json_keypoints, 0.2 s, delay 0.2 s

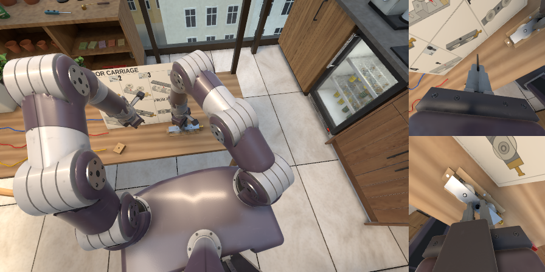R 462 -24 40, 0 1 -100, 73 -68 0, 16. L 478 172 152, 34 -1 -94, -79 -55 -28, 4. Camera 4 -15 825, 43 -11 -90, -26 -97 0
{"right": {"points": [462.0, -24.8, 160.2, 449.0, -11.8, 40.2, 475.7, -36.5, 40.2]}, "left": {"points": [437.4, 173.5, 264.8, 468.9, 165.2, 148.7, 488.0, 178.5, 155.5]}}

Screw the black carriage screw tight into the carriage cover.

{"right": {"points": [462.5, -24.5, 160.3, 445.2, -28.7, 40.3, 480.5, -20.0, 40.4]}, "left": {"points": [437.4, 173.3, 264.8, 470.6, 166.2, 149.3, 486.4, 177.1, 154.9]}}
